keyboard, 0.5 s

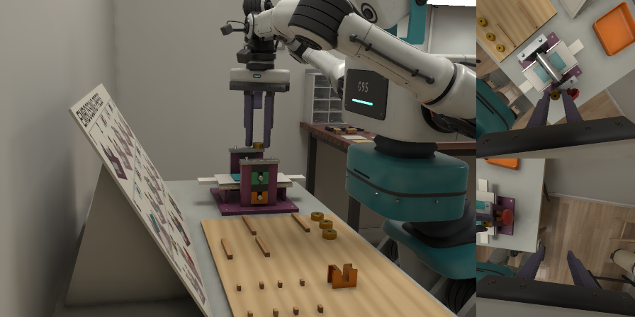R 48 131 1332, 0 100 0, -19 0 98, 60. L 50 197 1099, 0 100 0, -95 0 31, 31. Base. Camera 1122, 0 21 98, 100 -2 0

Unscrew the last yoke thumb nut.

L> d1 e65
